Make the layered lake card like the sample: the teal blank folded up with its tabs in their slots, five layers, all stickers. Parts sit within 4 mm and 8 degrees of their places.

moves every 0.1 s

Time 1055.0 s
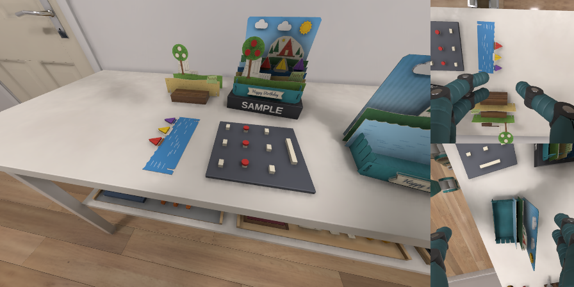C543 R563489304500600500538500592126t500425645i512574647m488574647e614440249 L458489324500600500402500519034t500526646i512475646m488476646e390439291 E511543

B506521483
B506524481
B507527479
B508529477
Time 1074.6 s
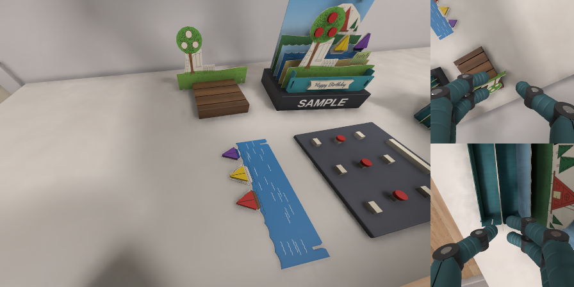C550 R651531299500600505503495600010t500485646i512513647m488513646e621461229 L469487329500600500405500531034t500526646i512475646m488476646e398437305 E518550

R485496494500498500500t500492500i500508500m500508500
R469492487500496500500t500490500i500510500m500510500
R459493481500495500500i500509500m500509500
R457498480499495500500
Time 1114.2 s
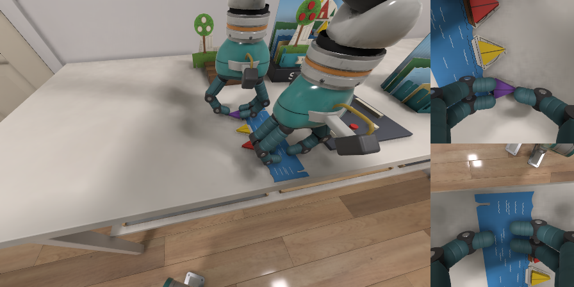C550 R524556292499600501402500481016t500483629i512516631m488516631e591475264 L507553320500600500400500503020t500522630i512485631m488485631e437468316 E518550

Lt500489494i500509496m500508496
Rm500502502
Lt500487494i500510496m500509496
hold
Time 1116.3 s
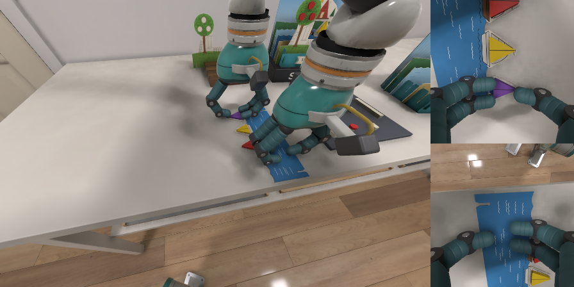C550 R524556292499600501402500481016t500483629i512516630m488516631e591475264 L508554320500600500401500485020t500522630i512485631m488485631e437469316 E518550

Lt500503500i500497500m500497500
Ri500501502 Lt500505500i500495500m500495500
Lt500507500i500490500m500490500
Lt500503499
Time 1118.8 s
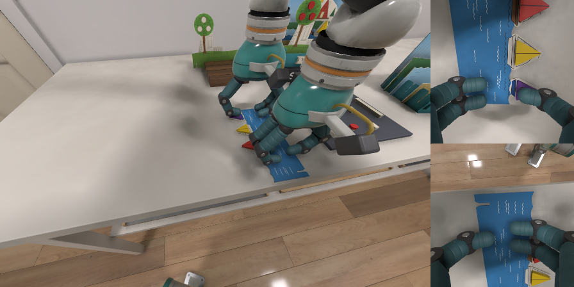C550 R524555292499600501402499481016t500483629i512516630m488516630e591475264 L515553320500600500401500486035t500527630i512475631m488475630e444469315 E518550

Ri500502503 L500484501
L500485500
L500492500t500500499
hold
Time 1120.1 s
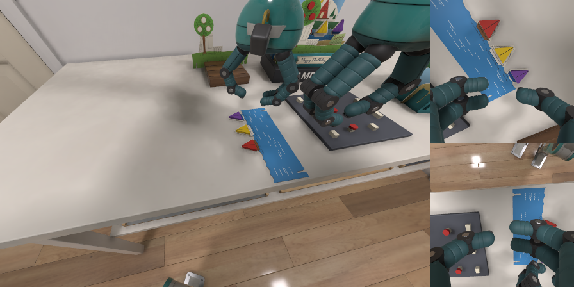C550 R538531293500600501402500481017t500482629i512516631m488517631e603459257 L514541316501600500411501545031t500524629i512476631m488477631e441461316 E518550

R530461502e517473480 L498500485500532500500
R530460503 L499500485500532500500
R530459503 L499502485500532500500
R530460503 L499504485500532500500
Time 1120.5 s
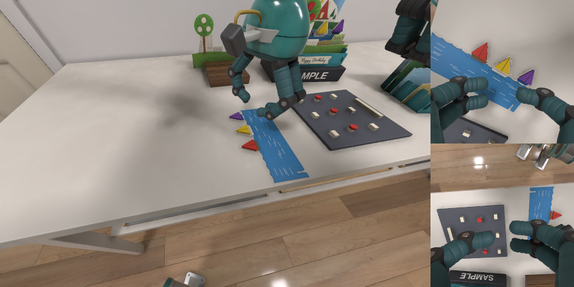C550 R551513294500600501402500481016t500482629i512516631m488516631e610448247 L514542309500600500442500582031t500524630i512476631m488476631e441462316 E518550

R530460502 L499505485500532500500e502499500
R530460502 L499506486500532500500e503499500
R529461503 L499507487500531499500e503501500
R527464503 L499509487500531499500
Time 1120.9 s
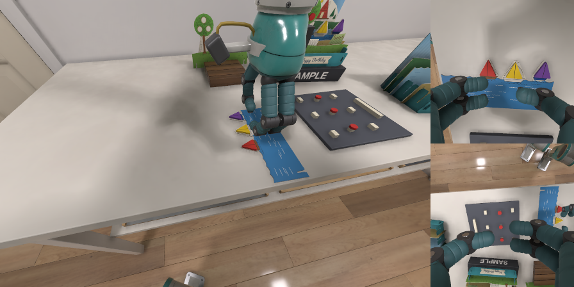C550 R565496295500600501402501481016t500482629i512516631m488516631e614440239 L513544303500600500487500599031t500524630i512476631m488476631e442461316 E518550

R523469502 L499509489501530500500
R514481501 L499508490500527500500
R505494500 L500507492500521500500
L500504496500512500500
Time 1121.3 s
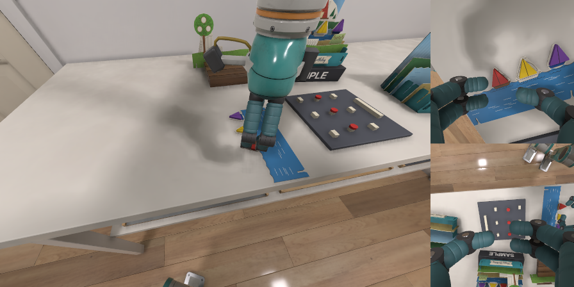C550 R571487296501600501402501481016t500482629i512516631m488516631e615437235 L513547299500600500526500596031t500524630i512476631m488476631e444463316 E518550

hold
hold
hold
R500501500500500501500
L497506494
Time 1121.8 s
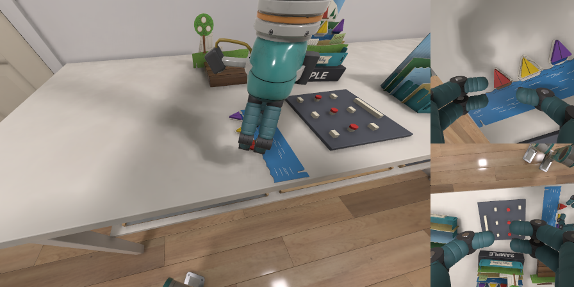C550 R571487296500600501402501481016t500482629i512516631m488516631e615437235 L513548299500600500530500595031t500524630i512476631m488476631e444463316 E518550

L492514481
L492517478
L496513489
L499510498
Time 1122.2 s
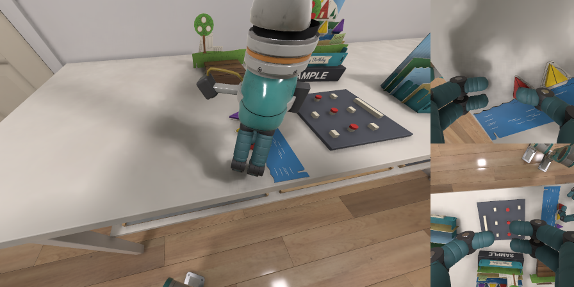C550 R571487296500600501402500481016t500482629i512516631m488516631e615437235 L511553292500600500530500595031t500524630i512476631m488476631e444467315 E518550

L500507500
L500505500
Lt500501501
L499501499
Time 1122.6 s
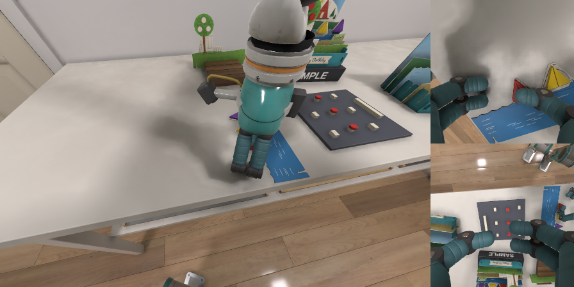C550 R571487296500600501402500481016t500482629i512516631m488516631e615437235 L511555292500600501530499595030t500523628i512476631m488476631e444468315 E518550

L499496499t500502502
L502493507t500502502
L507493520t500501501
L508495521
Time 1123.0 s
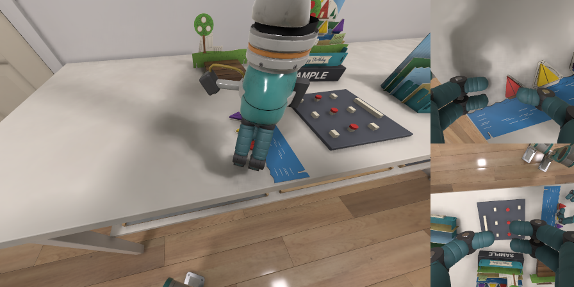C550 R571487296500600501402500481016t500482629i512516631m488516631e615437235 L512552296500600500530500595032t500525630i512476631m488476631e444467316 E518550

L504498511t500499500
hold
L500500499500499499500
hold
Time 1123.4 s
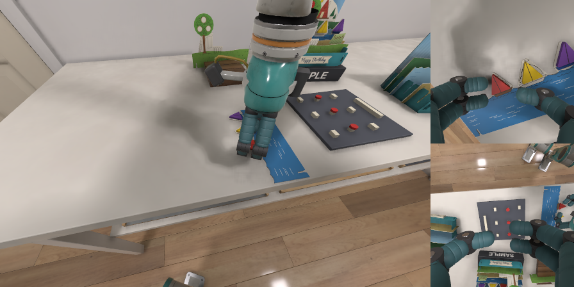C550 R571487296500600501402500481016t500482629i512516631m488516631e615437235 L513552299500600500529500596031t500524630i512476631m488476631e444466316 E518550

L500501500500500500500
L500504500
L500511498
L500512498e504504499
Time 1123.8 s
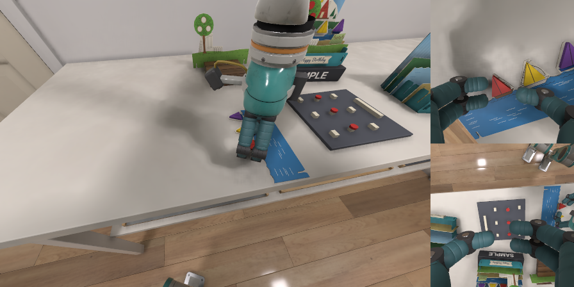C550 R571487296500600501402500481016t500482629i512516631m488516631e615437235 L513554298500600500529500596031t500524630i512476631m488476631e444468315 E518550

hold
Lt500501500
hold
Lt500496500i500506499m500505499
Lm500505500
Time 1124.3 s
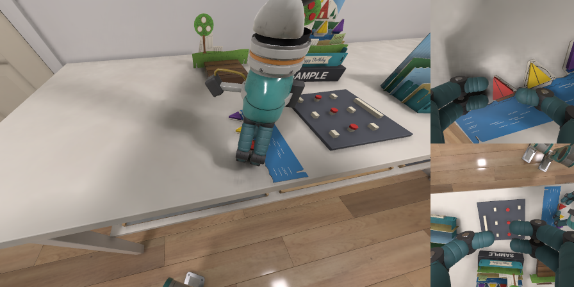C550 R571487296500600501402500481016t500482629i512516631m488516631e615437235 L513555298500600500529500596029t500523629i512477631m488477631e445468315 E518550

Lm500505500
Lt500497500i500505500m500505500
Li500502500m500505500
Lt500500501i500499500m500501500
Lt500501499i500501499m500501499
Lt500499498i500503498m500502498
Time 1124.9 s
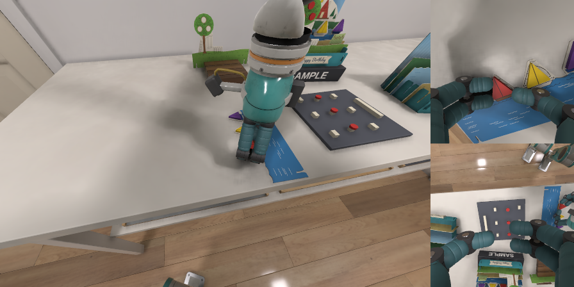C550 R571487296500600501402500481016t500482629i512516631m488516631e615437235 L513555298500600500529500596021t500520629i512482630m488483631e445468315 E518550

Lt500499499i500503499
Lt500497499i500503499m500503499
Li500502500
L500498500i500502500
L500497500
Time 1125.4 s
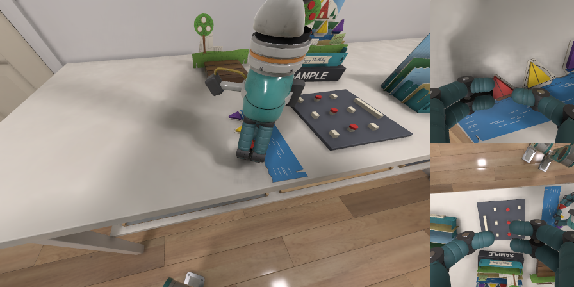C550 R571487296500600501402500481016t500482629i512516631m488516631e615437235 L513555298500600500529500596018t500519629i512484630m488484630e445468315 E518550

L500496500t500498500m500502500
L500496500i500502500
Lt500497499
L500500500i500503499m500502499
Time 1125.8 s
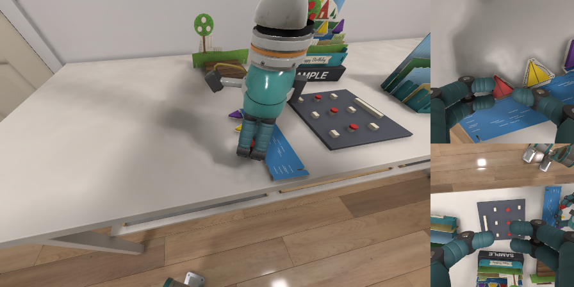C550 R571487296500600501402500481016t500482629i512516631m488516631e615437235 L513554298500600500529500596018t500519629i512484631m488484631e445467315 E518550

Lm500503499
hold
Lt500496499
hold
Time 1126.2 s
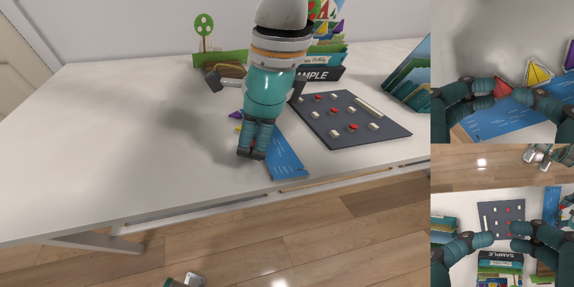C550 R571487296500600501402500481016t500482629i512516631m488516631e615437235 L513554298500600500529500596018t500519630i512484631m488484631e445467315 E518550

L500497500t500496498
L500491500
L500484500
L500478500
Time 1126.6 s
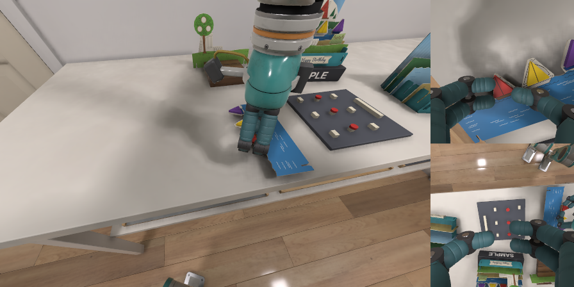C550 R571487296500600501402500481016t500482629i512516631m488516631e615437235 L513549298500600500529500596018t500519630i512484631m488484631e444465316 E518550

L500474500
L500473500500500501500
L500479500
L500490500
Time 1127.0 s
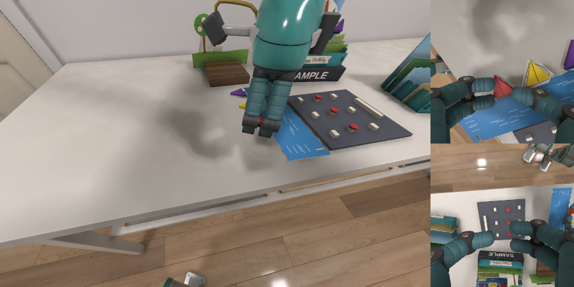C550 R571487296500600501402500481016t500482629i512516631m488516631e615437235 L513539298500600500529500596018t500519630i512484631m488484631e443458316 E518550

L500498500
hold
hold
L502497504503489497500
L504493508506478494500
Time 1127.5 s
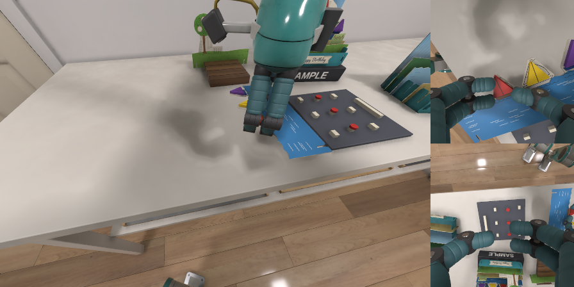C550 R571487296500600501402500481016t500482629i512516631m488516631e615437235 L513538299501600502523498597018t500519630i512484631m488484631e442458316 E518550

L506491510508472492500
L506491510508470490500
L506490510507469489500e494495500
L506490511506469488500e495497500
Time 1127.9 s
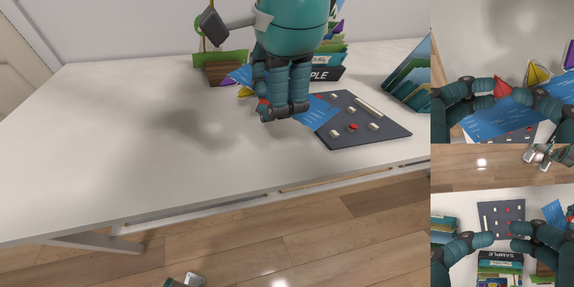C550 R571487296500600501402500481016t500482629i512516631m488516631e615437235 L516534304512598516478487597018t500519630i512484631m488484631e440456316 E518550

L506490511505470486500e494501501
L506492511504470485500
L506491512504470484500
L506490511503471483500
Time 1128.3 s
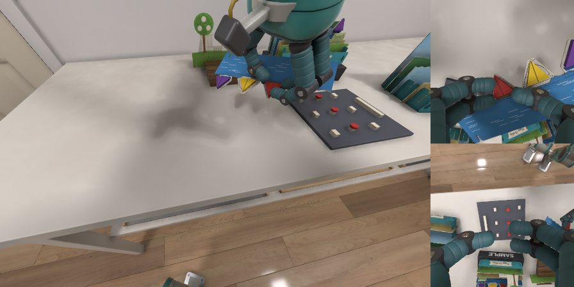C550 R571487296500600501402500481016t500482629i512516631m488516631e615437235 L519530309523592531436490576018t500519630i512484631m488484631e437457317 E518550

L506491511502471482500
L507491511501472481500
L507491511500473480500
L507491510500474479500
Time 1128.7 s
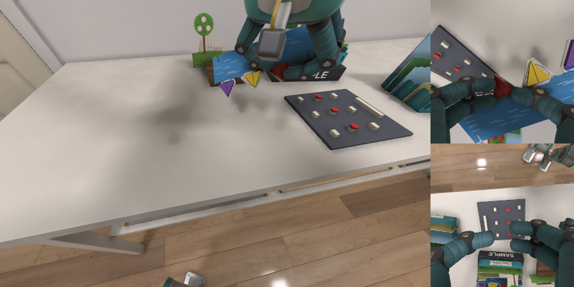C550 R571487296500600501402500481016t500482629i512516631m488516631e615437235 L522525314532584544410512543018t500519630i512484631m488484631e434464317 E518550

L507491510499474477500
L508491510499475476500
L508491511498477476500
L508491511497478475500e496522495
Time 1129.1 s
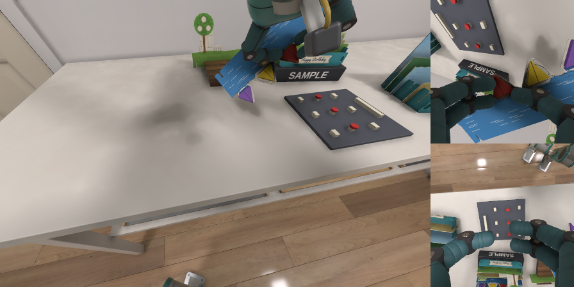C550 R571487296500600501402500481016t500482629i512516631m488516631e615437235 L526521319541572557411545508018t500519630i512484631m488484631e432474315 E518550

L508491510497479474500e497523494
L508491510496480473500e498526493
L508492510495481473500e497529492
L508492511495482472500e498530490
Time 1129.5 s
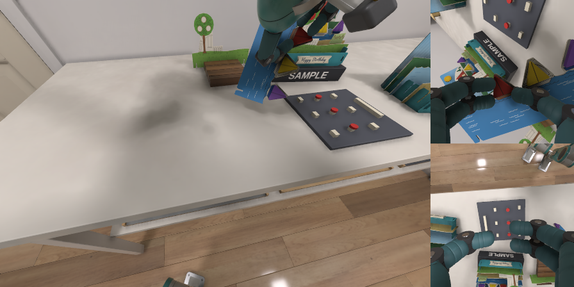C550 R571487296500600500402500481016t500482629i512516631m488516631e615437235 L530517323548558566438575480018t500519630i512484631m488484631e431485312 E518550

L509491510495483471500e498530488
L509492510495485471500e499530487
L509490510494486470500t500496497m500502500e499529486
L509490511494487469500e500529485
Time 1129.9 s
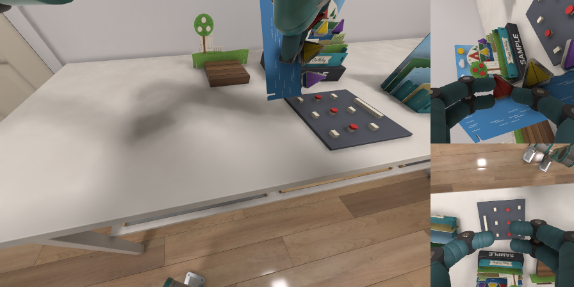C550 R571487296500600501402500481016t500482629i512516631m488516631e615437235 L534513328553541574483591462018t500519630i512484631m488484631e431498307 E518550

L509488512494489469500
L509489511493491469500
L509489511493492468500e503528481
L509491510493493468500e505527480
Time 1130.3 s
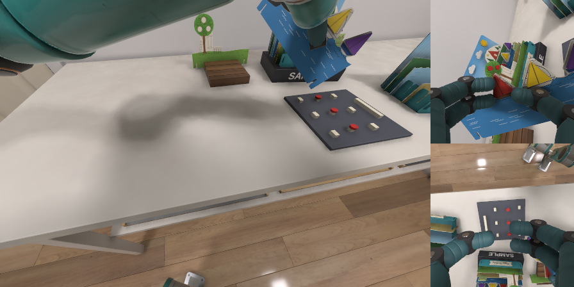C550 R571487296500600501402500481016t500482629i512516631m488516631e615437235 L538507333557523579532583454018t500519629i512484631m488484632e432511299 E518550

L509492510493495468500e506526478
L509492509492496468500e507524477
L508493508493498472500e508520480
L507495506495499478500e507516483
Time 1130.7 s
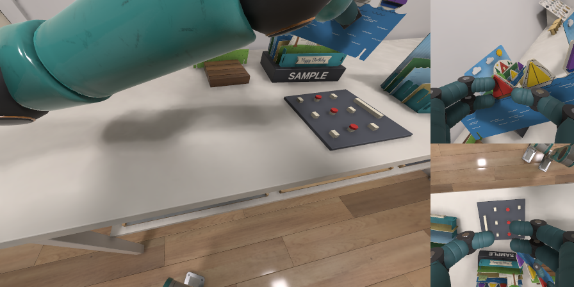C550 R571487296500600501402500481016t500482629i512516631m488516631e615437235 L542503337558505581567554449018t500519629i512484631m488484632e435521290 E518550

L504498504497500487500
hold
hold
hold
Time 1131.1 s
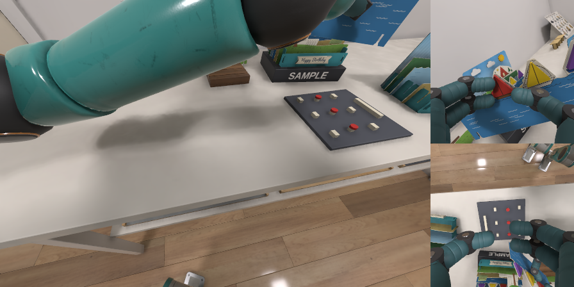C550 R571487296500600501402500481016t500482629i512516631m488516631e615437235 L543503338559501581572544447018t500519629i512484631m488484632e436523287 E518550

hold
B500499501
B500497501
B500495502
B499494503
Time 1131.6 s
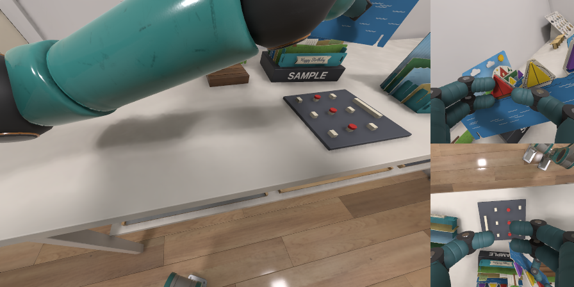C550 R571487296500600501402500481016t500482629i512516631m488516631e615437235 L543503338559501581572545447018t500519629i512484631m488484632e436523288 E518550

B499493503
B499492504
B499492504
B499491504
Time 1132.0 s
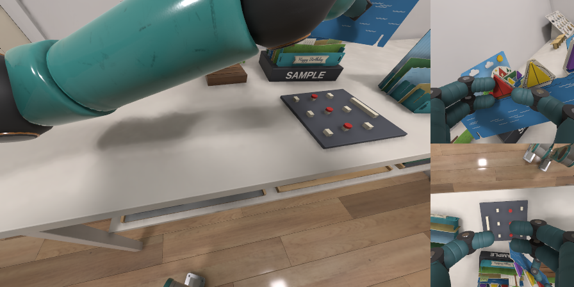C550 R571487296500600501402500481016t500482629i512516631m488516631e615437235 L543503338559501581572545447018t500519629i512484631m488484632e435523288 E518550

Lt500497499i500504498m500503498 B499490505
B499490505
B499490505
B499490505
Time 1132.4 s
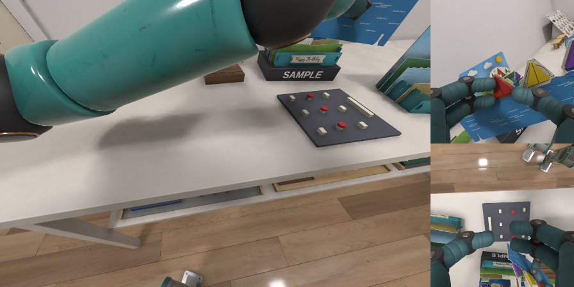C550 R571487296500600501402500481016t500482629i512516631m488516631e615437235 L543503338559501581572545447018t500519630i512484630m488484631e435523288 E518550

B499490505
B499491504
B499492503
B499493503
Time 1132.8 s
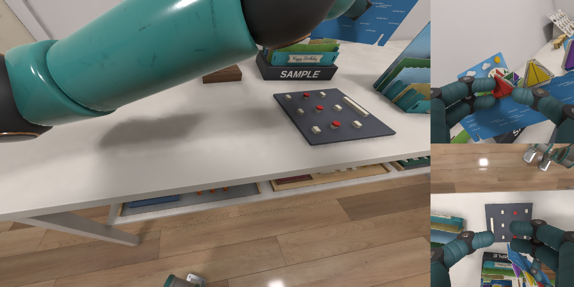C550 R571487296500600501402500481016t500482629i512516631m488516631e615437235 L543503338559501581572545447018t500519630i512484630m488484631e435523288 E518550

B499494503
B499495503
B500497502
hold
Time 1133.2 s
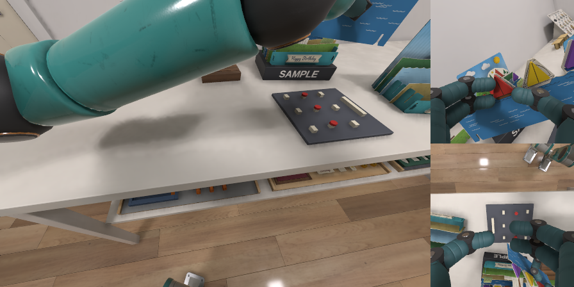C550 R571487296500600501402500481016t500482629i512516631m488516631e615437235 L543503338559501581572545447018t500519630i512484630m488484631e436523288 E518550

B500499500
hold
B499497501
B499496502
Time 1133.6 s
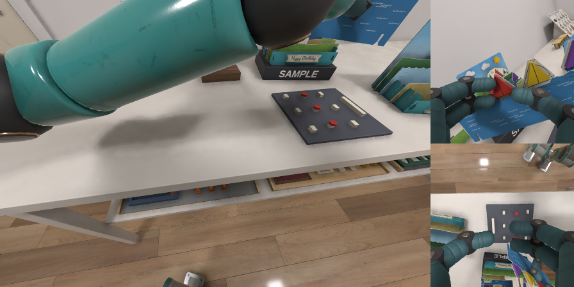C550 R571487296500600501402500481016t500482629i512516631m488516631e615437235 L543503338559501581572545447018t500519630i512484630m488484631e436523288 E518550

B500495503
B500494503
B499492504
B499491504
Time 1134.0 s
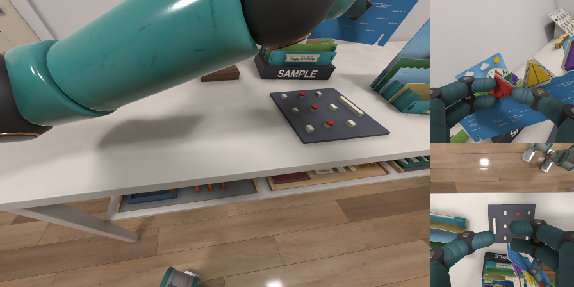C550 R571487296500600501402500481016t500482629i512516631m488516631e615437235 L543503338559501581572545447018t500519630i512484630m488484631e436523288 E518550

B499491504
B499490504
L499500500500499500500 B499490505
B499490505
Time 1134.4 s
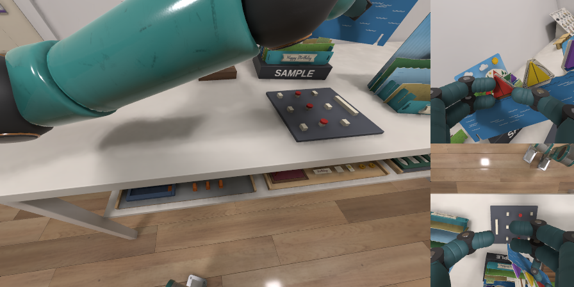C550 R571487296500600501402500481016t500482629i512516631m488516631e615437235 L543503338558501581573545448018t500519630i512484630m488484631e436523288 E518550

B498490505
B498490505
L500500500 B499491505
B499491504
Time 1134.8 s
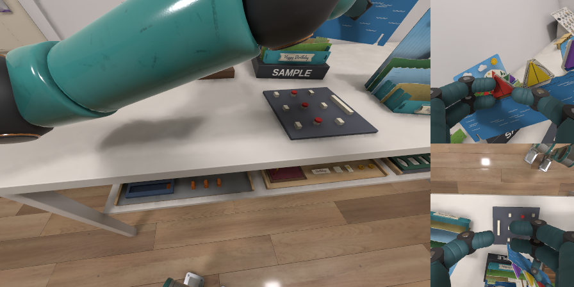C550 R571487296500600501402500481016t500482629i512516631m488516631e615437235 L543503338558501581573545448018t500519630i512484630m488484631e436523288 E518550

B499492503
B500493503
B500494503
B499496502
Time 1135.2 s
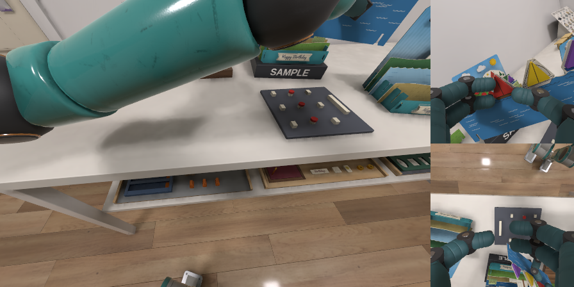C550 R571487296500600501402500481016t500482629i512516631m488516631e615437235 L543503338558501581573545448018t500519630i512484630m488484631e436523287 E518550

B499497502
hold
hold
B500499500
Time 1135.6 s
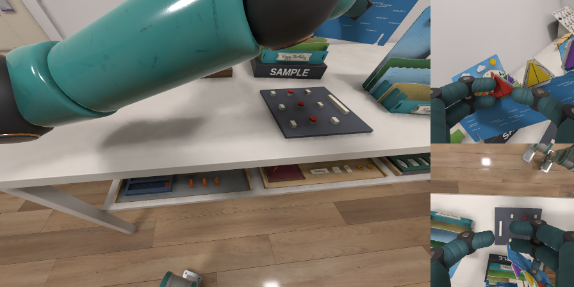C550 R571487296500600501402500481016t500482629i512516631m488516631e615437235 L543503338558501581573545448018t500519630i512484630m488484631e436523287 E518550

B500497501
B500496502
B499495503
B499493503
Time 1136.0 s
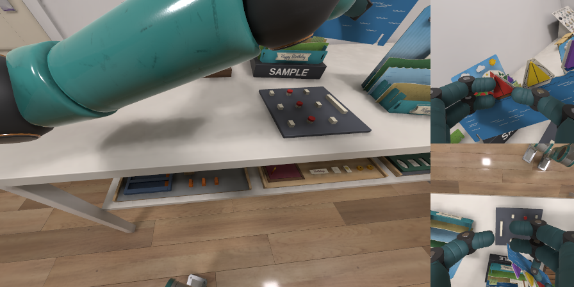C550 R571487296500600501402500481016t500482629i512516631m488516631e615437235 L543503338558501581573545448018t500519630i512484630m488484631e436523287 E518550

B499492503
B499491504
B499491505
B499490505
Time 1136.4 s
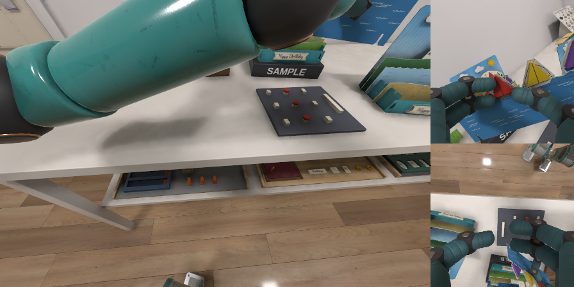C550 R571487296500600501402500481016t500482629i512516631m488516631e615437235 L543503338558501581573545448018t500519630i512484630m488484631e436523288 E518550

B499490505
B499490505
B499490504
Lt500496497i500503499m500502499 B499490504
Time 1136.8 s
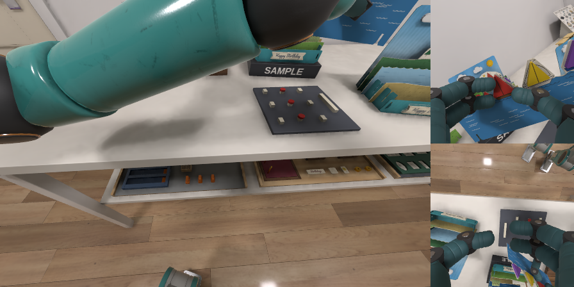C550 R571487296500600501402500481016t500482629i512516631m488516631e615437235 L543503338558501581573545448018t500519630i512484630m488484631e436523287 E518550

B499491505
B499492505
B499492504
B499493503
